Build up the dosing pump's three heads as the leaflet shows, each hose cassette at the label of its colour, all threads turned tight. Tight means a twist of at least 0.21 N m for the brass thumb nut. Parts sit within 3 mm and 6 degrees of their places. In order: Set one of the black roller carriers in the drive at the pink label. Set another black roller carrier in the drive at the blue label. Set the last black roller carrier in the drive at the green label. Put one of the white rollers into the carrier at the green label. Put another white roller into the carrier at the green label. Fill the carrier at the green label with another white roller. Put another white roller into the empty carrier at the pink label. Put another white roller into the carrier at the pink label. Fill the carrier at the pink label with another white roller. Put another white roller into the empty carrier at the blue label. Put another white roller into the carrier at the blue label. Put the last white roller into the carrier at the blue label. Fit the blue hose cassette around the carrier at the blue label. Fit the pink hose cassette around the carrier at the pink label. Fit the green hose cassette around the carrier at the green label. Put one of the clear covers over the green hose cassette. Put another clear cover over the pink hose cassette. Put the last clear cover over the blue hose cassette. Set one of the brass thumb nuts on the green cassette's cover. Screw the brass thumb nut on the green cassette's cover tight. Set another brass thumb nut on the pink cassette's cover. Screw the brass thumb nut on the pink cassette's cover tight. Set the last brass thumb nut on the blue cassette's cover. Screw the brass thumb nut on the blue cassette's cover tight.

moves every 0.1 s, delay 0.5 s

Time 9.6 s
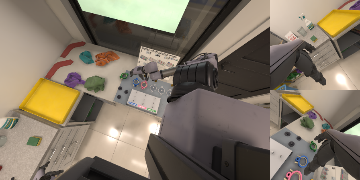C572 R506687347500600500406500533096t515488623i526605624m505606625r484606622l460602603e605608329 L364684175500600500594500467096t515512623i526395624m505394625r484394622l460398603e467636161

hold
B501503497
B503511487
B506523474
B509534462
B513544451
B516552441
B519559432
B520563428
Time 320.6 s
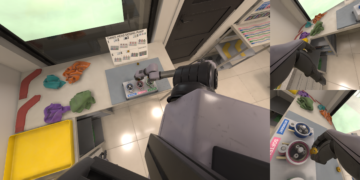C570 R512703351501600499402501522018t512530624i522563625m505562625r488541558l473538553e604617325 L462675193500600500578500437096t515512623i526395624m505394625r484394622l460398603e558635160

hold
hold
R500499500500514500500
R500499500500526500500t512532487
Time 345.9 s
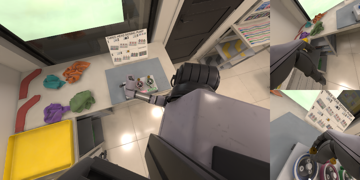C570 R487702344500600500497500600020t514529624i522565625m505561624r488543556l472540551e560649281 L462675192500600499578500437096t515512623i526395624m505394625r484394622l460398603e558635161

R501501499500448499500t500500499i500502500
R501500499501443500500t500498499i500504500m500502499
R500499500501442501500t500495500i500505500m500506500r500499503l500499503
R500499500500442501500t500496500m500507500r500498506l501498505
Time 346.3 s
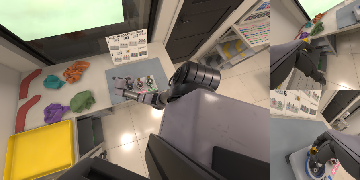C570 R486703343499600500570501572022t513527625i522565625m505563625r488543556l472540551e540649285 L462675193500600500578500437096t515512623i526395624m505394625r484394622l460398603e558635161

R501500501500441501500i500501500m500504501r500497507l501498506
R500500501500442501500t501500500r500498506l500499505
R500500500500441501500
R500499500499442501500r500500502l500500502
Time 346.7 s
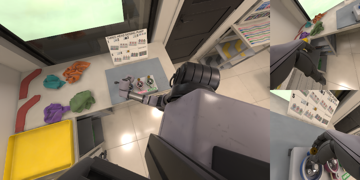C570 R486702343501600500519500598025t514526624i522568625m505565625r488543556l472540551e553650281 L462675193500600500578500437096t515512623i526395624m505394625r484394622l460398603e558635160

R500499500499442500500
R500499501499441500500r500500501
R499500500499441500500
R499499500498441500500
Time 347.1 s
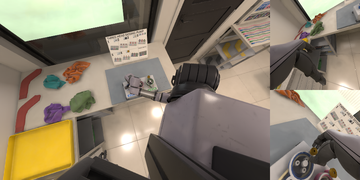C570 R486703343501600500440500580034t514523624i523571625m505571625r489540563l473538557e574646288 L462675193500600500578500437096t515512623i526395624m505394625r484394622l460398603e558635160

R499499500498441500500
R500498501498441500500t500501500i500498500m500498500
R500499500498441500500t500504500i500495500m500495500
R499499500498441500500t500504500m500495500
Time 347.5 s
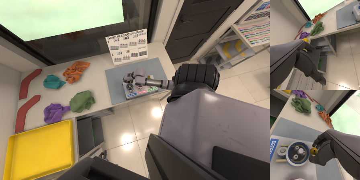C570 R486703343501600501401501510033t515523624i523571625m505571625r489540565l473538559e583638311 L462675193500600500578500437096t515512623i526395624m505394625r484394622l460398603e558635160

R499499499499441499500t500504500i500495500m500495500
R500498499499446498500t500504500i500499500
R500498499499465498500t499500500i500499500m500499500
R499498500499486498500t500509497i500495498m500496498r500500499l500500499
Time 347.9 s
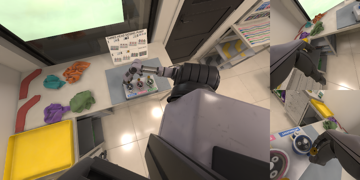C570 R486703344500600502426501433032t515523624i523570625m505570625r489540566l473538559e574633329 L462675193500600500578500437096t515512623i526395624m505394625r484394622l460398603e558635160

Rt501517495i499491498m500493497r500500497l500500497
Rt501510497i500495498m500496498
R500500500500504500500t502512497i499494498m500495498r500500497l500500498
R501500500500523500500m500496498r500500497l500500498
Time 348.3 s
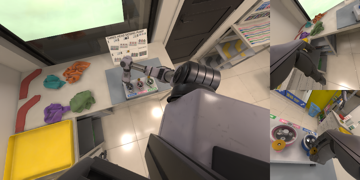C570 R486703343499600501498501400023t516527624i522566626m505565626r489540566l473538559e551639327 L462675192500600499578500437096t515512623i526395624m505394625r484394622l460398603e558635161

R501500500500544500500t502513497i499493499m500495499l500500498
R501500500500556500500t502514496i499492498m500495498r500500497l500500498
R501500499500558500500t502516496i499491498m500493498l500501498
R501500499500558501500m500493497r500501497l500501498
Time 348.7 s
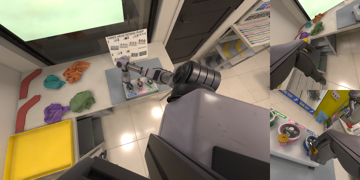C570 R486702343500600500510500401020t514529624i522565625m505563625r489540563l473538557e546640326 L462675193500600500578500437096t515512623i526395624m505394625r484394622l460398603e558635160

R501500499500560501500l500501498
R500500499500560501500t503514496i499492498m500495498
R500500499500558501500t503511497i499493498m500496498r500501499l500501499
R500500499500559501500t502510497i500494498
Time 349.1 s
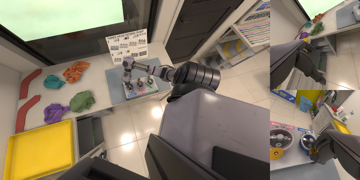C570 R486702344501600501460501408020t514529624i522565625m505563625r489540560l473538554e561636330 L462675193500600500578500437096t515512623i526395624m505394625r484394622l460398603e558635160

R500500499501559501500t502509497i500495498m500497499r500502499l500501499
R499500499501559500500t502508498
R499500499501559500500t502510497i500494498
R499500500502558500500t502514496i499492498m500495498
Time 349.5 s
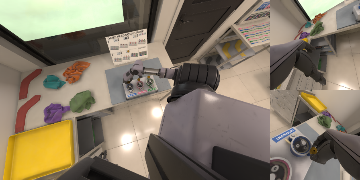C570 R486702344501600500405501468019t514529624i522564625m505562625r488541557l472539552e580634324 L462675193500600500578500437096t515512623i526395624m505394625r484394622l460398603e558635160

R499500499502558499500t502515496m500494498
R499500499501560499500t503516495i499491498m500494498
R499500500501558499500t502512497i499493498m500495498
R498500500501559499500t501504499i500498499m500499499
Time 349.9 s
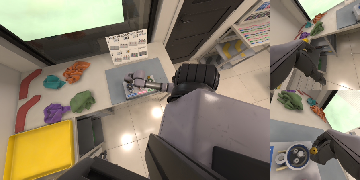C570 R486702343500600499413501549020t515529624i522565625m505563625r488543556l472540551e581642300 L462675192500600499578500437096t515512623i526395624m505394625r484394622l460398603e558635160

R498499500501551499500t500499500i500501500m500501500
R499499500500513499500m500501500
R499500500500470499500t501500500i500501500m500501500
R502501500500447500500t501500500i500502500
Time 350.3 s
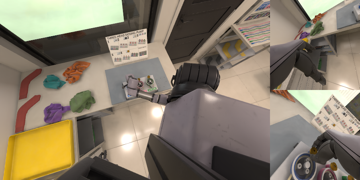C570 R487703343500600499477501597019t514529624i522564625m505562624r488543556l472540551e565648282 L462675193500600499578500437096t515512623i526395624m505394625r484394622l460398603e558635161

R501500500500443500500t500498500i500504500m500503500
R500499500500442500500t500496500i500504500m500504500
R499499500500442501500i500502500
R500499500500442501500i500501500m500503500r500499502l500499502
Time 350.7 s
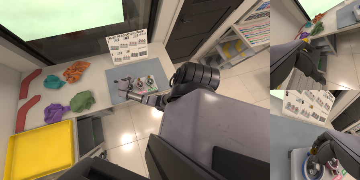C570 R486702343500600500535500594023t514527624i522565625m505564625r488543556l472540551e550650281 L461675193500600500578500437096t515512623i526395624m505394625r484394622l460398603e558635160

R500499501500442501500r500498506l500499504
R500500501499442501500i500501500m500502500r500497507l500499504
R500500500499442501500r500498506l500499505
R500499500499442500500r500500504l500499504
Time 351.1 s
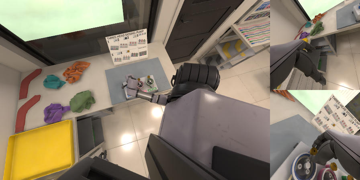C570 R486703343501600500458501591028t514525624i522569625m505567625r488543556l472540551e569648284 L462675192500600500578500437096t515512623i526395624m505394625r484394622l460398603e558635160

R500499500499441500500r500500503l500499504
R500499501499441500500
R500499500498441500500t501501500i500499500
R499499500498442500500t501504500i500496500m500496500
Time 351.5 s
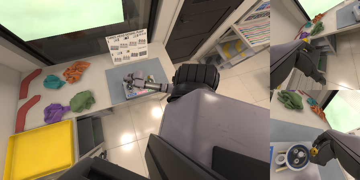C570 R486703343501600501405500530032t514523624i523570625m505570625r489541561l473539554e583641305 L462675193500600500578500437096t515512623i526395624m505394625r484394622l460398603e558635160

R499499500499441500500
R499499500499441499500t500504500i500496500
R499499499499449499500t500503500i500496500m500496500
R499499499499488499500t500503500
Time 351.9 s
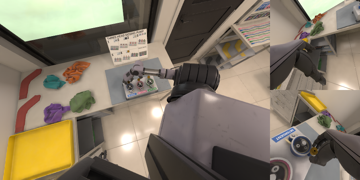C570 R486703344500600502414501449033t514523624i523571625m505570625r489540566l473538559e578633327 L462675193500600500578500437096t515512623i526395624m505394625r484394622l460398603e558635160

R501500500500530499500t500503499m500499500
R504500501500552498500t501516495i500494498m500496498r500501498l500500498
R501500500499558499500t503525491i499488496m500491496r500500497
R500500499499559500500i499487496m500490496r500500497l500500497
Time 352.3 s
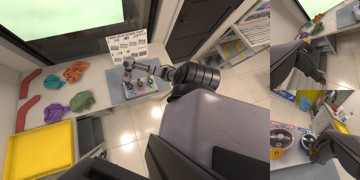C570 R486703344499600501479501402025t515527624i522567625m505567625r489540566l473538559e556638329 L462675193500600499578500437096t515512623i526395624m505394625r484394622l460398603e558635161

R500499499500559501500i499487496r500500497
R500499499500559501500t504522493r500500497l500500498
R499500499500559501500t504520493i499488496m500492497r500500497l500500498
R499500499501558501500t504518495i499489497m500493498r500500497l500500498
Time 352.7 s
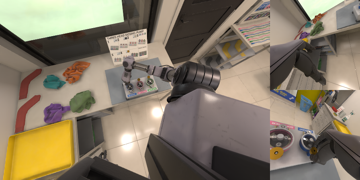C570 R486703344500600501460501408021t514529623i522565625m505564624r489540565l473538559e561636330 L462675193500600500578500437096t515512623i526395624m505394625r484394622l460398603e558635160

R499499499501559501500t504516495i499490497m500495498r500501497l500501498
R499499499501559501500t503515496i499491498l500501498
R499500500501559500500t503513497i499492498m500496499r500501498l500501498
R498500499501560500500t502512497m500497499r500501498l500501498
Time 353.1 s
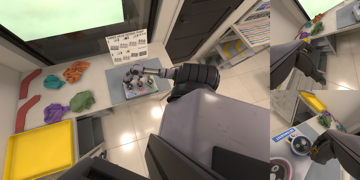C570 R486703344501600500405501469019t514530623i522565625m505563624r489540561l473538556e581634324 L462675193500600500578500437096t515512623i526395624m505394625r484394622l460398603e558635160

R498500500501560499500t502511497i499493498r500501499
R498500500501558499500t503511497i499494498m500498499r500501499l500501499
R499500500501559499500t503510497
R499500500501560499500
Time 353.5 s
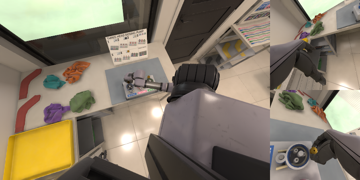C570 R487703344500600499412501548019t515530624i522565625m505563624r488541558l473539553e581642300 L462675193500600500578500437096t515512623i526395624m505394625r484394622l460398603e558635161

R498500501501559499500t502508498i500496499
R498499501501559499500t501503500i500499500m500499500
R499499501500552499500t500501500i500501500m500501500
R499499501500513499500t501500500
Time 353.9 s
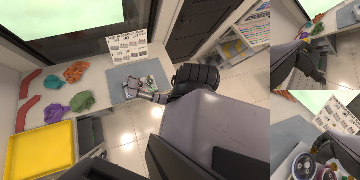C570 R486703343500600499476501597020t514529624i522565625m505563624r488542556l472540551e565648282 L462675192500600499578500437096t515512623i526395624m505394625r484394622l460398603e558635161

R500500500500471499500t501500500i500501500m500501500
R502501499500447499500t501500500i500502500m500501500
R501500499500442500500t500498500i500504500m500503500
R499499501501443501500t500496500i500505500m500505500r500499503l500499502
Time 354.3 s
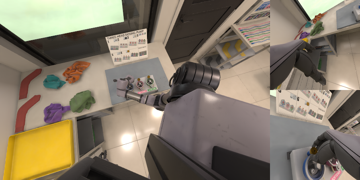C570 R486703343499600500556501583021t514528624i522565625m505563624r488543555l472540551e544650283 L462675192500600499578500437096t515512623i526395624m505394625r484394622l460398603e558635161

R500499500501442501500t500496500i500503500r500499505l500499504
R501500500500441500500m500503500r500499505l500499504
R500499500500442500500t500499500r500499506l500499505
R499499501500442501500m500501501r500499505l500499504
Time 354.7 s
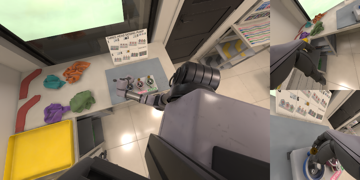C570 R486703343500600499538501592024t515527624i522567625m505565625r488543555l472540551e549650282 L462675192500600500578500437096t515512623i526395624m505394625r484394622l460398603e558635160

R500499500499442501500r500499504l500499503
R501500500499442501500l500499502
R500499501499442501500
R500500501499442500500
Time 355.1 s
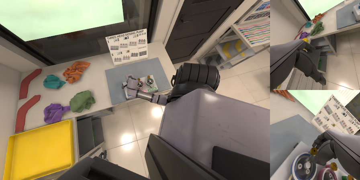C570 R486703343501600500458501591033t515523624i523571625m505570625r488541560l473539555e569648284 L462675192500600500578500437096t515512623i526395624m505394625r484394622l460398603e558635160

R499499501499442500500
R499499500498442500500
R500499500498441500500t500502500i500499500m500497500
R500499500498442499500t500505500i500496500m500494500
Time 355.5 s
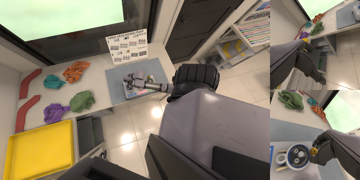C570 R486703343501600501404500529034t515522624i523571625m505571626r489540565l473538559e583641305 L462675193500600500578500437096t515512623i526395624m505394625r484394622l460398603e558635160

R500499499499441499500t500505500i500496500m500494500
R499499499499442499500t500505500i500496500m500495500
R499499500499445499500t500502500m500499499
R499498500499465498500t501506498i500498499m500496498l500500499
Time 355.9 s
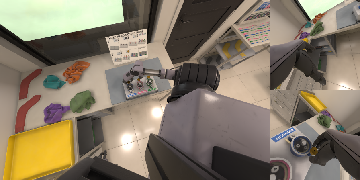C570 R486703344500600502414501450034t515522624i523571625m505571626r489540566l473537559e578633327 L462675193500600500578500437096t515512623i526395624m505394625r484394622l460398603e558635160

R500498499499485498500t501516495i499493498m500493497r500500497l500500498
Rt502521493i499490497m500490496l500500497
Rt502518494i499492498m500493497r500500497
R501499500500504499500t502519494i499492498m500492497r500500497l500500498
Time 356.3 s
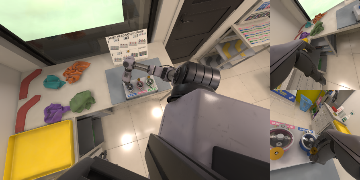C570 R486703344499600501479501402024t515527624i522567625m505565626r489540566l473537559e556638329 L462675193500600499578500437096t515512623i526395624m505394625r484394622l460398603e558635161

R501500500500523499500t502518494m500493497l500500498
R501500500500544500500t503517495r500500497l500500498
R501500500500556500500t503515495i499493498m500494497r500501497l500500498
R501500499500559500500t503514496i500494498m500494498l500501498
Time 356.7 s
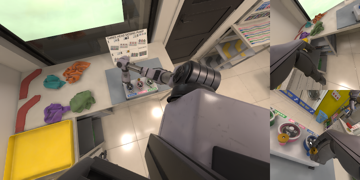C570 R486703343499600500511500401019t515530624i522565625m505562624r489540563l473537557e546640326 L462675193500600500578500437096t515512623i526395624m505394625r484394622l460398603e558635160

R501500499499559500500t502513496m500495498r500501498l500501498
R501500499499559501500r500501498l500501498
R501500499500558501500
R500500498501559501500
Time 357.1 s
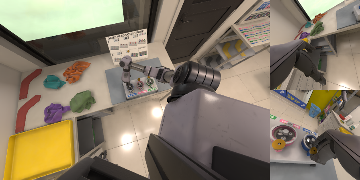C570 R486703344500600501480501402019t514530624i522565625m505562624r489540560l473537555e555638328 L462675193500600500578500437096t515512623i526395624m505394625r484394622l460398603e558635160

R499500498501560501500t503516495i499491498m500492497r500501499l500501499
R499500499500560501500
R499500499500560501500
R499500499501558500500
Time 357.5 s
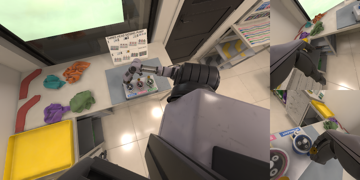C570 R486703344501600500414501449019t514530624i522565625m505562624r488542557l473538552e577633328 L462675193500600500578500437096t515512623i526395624m505394625r484394622l460398603e558635160

R499500499501558499500
R498500499501559499500
R498500500501560500500t503515496i499493498m500494498l500501500
R498500500501559500500t502511497i500495499m500495499
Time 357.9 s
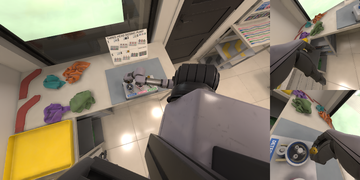C570 R486703344500600499405501530019t514530624i522565625m505562624r488543555l472539551e583640306 L462675192500600500578500437096t515512623i526395624m505394625r484394622l460398603e558635160

R498499500501560499500t501504499i500498500m500498500
R498499500501552499500t500501500i500501500m500501500l500499500
R498500500500512499500t501500500
R499500501500471499500t501500500i500501500m500501500
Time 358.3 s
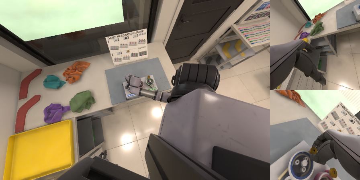C570 R487703343500600499457501590019t515530624i522565625m505562624r488543555l472539551e570647285 L462675192500600499578500437096t515512623i526395624m505394625r484394622l460398603e558635161

R501500500500447499500i500502500m500500499
R500500500500442500500t500498499i500503500m500502499
R499499500500442501500t500496499i500504500m500504499
R500499501500441501500
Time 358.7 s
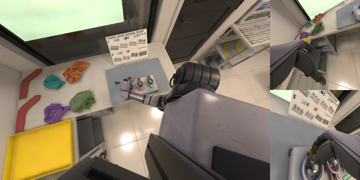C570 R486703343499600500535500594021t514528624i522565625m505562625r488543555l472540551e550650281 L462675193500600500578500437096t515512623i526395624m505394625r484394622l460398603e558635161

R501499500500442501500t500498500i500501500m500503500r500499502l500500501
R500500500499443501500t500499501m500503501r500499505l500499504
R500500500499441501500i500501500r500498507l500498506
R500499501499443501500m500502501r500498506l500498505
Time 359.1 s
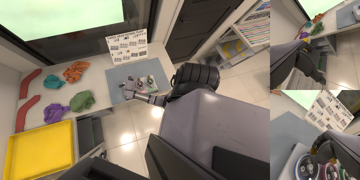C570 R486703343501600500478501598025t515526624i522568625m505565624r488543555l472539551e564649282 L462675192500600500578500437096t515512623i526395624m505394625r484394622l460398603e558635160

R500499501499442500500r500499505l500500504
R500499500499442500500l500500503
R499499500498441500500r500500502
R499499500498441500500t500502500i500499500m500499500
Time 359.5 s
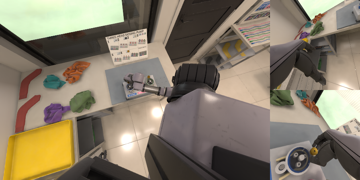C570 R486703343501600501412500548032t515523624i523570625m505569624r488542558l473539552e580643298 L462675192500600500578500437096t515512623i526395624m505394625r484394622l460398603e558635160

R500499500498441500500t500505500i500496500m500496500r500500501
R500499500499441500500m500496500
R499499500499442499500t500504500i500496500m500496500
R499499499499450498500t500504500i500496500m500496500
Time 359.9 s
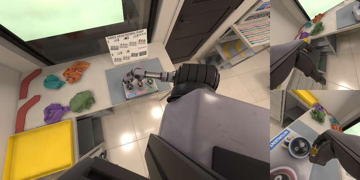C570 R486703343500600502405501469033t515523624i523571625m505571625r489540565l473538558e581634323 L462675193500600500578500437096t515512623i526395624m505394625r484394622l460398603e558635160

R499499499499488498500t500499500i500501500m500501500
R501500500500530498500t501510497i500496498m500496498r500500499l500500499
R504500500500553499500t502522493i499491497m500492496r500500497l500500497
R502500499499558500500t503526491i499487497m500488496
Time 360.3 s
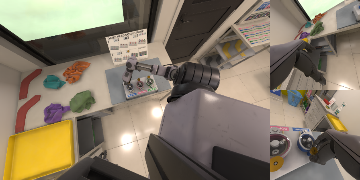C570 R486703344499600501460500408026t515527624i522568625m505568625r489540566l473537559e562636330 L462675193500600500578500437096t515512623i526395624m505394625r484394622l460398603e558635160

R500500498499560500500i499486496m500489496r500500497l500500497
R500500498499560500500t505524491r500500497
R500500498500559501500t505522492i499488497m500491497r500500497l500500498
R500500499500558501500t505520493i499490497m500493497r500500497l500500498
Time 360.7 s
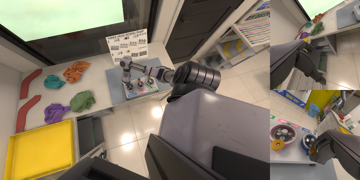C570 R486703344500600501479501402022t515529624i522567625m505565624r489540566l473537559e555638329 L462675193500600500578500437096t515512623i526395624m505394625r484394622l460398603e558635160

R499500499500560501500t504517495i499491498m500494498r500501497l500501498
R499500499500560501500t503515495i499492498m500495498r500501497l500501498
R499500499501559500500t503513496i499493498m500496499l500501498
R498500499501558500500t503512497m500497499r500501498
